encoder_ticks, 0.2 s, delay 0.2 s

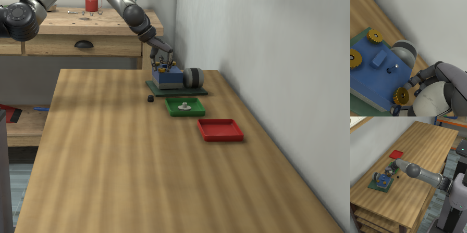R joints 136 27 -92 113 98 -38 -73, 101 -618 90, 0 0 -100, 4 -100 0, 17, tips 12 18 104, 13 60 106, 6 37 62, -8 34 55. Torso joints 713. Base. Camera -1640 -605 549, 94 -4 -34, -2 -100 4
3594,2354,997,3333,3168,1614,1221,17,12,18,104,13,60,106,6,37,62,-8,34,55,713,0,0,2048

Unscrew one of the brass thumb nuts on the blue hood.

3292,2295,1018,3265,2869,1572,2100,18,13,19,104,13,60,106,6,37,62,-8,34,55,713,0,0,2048
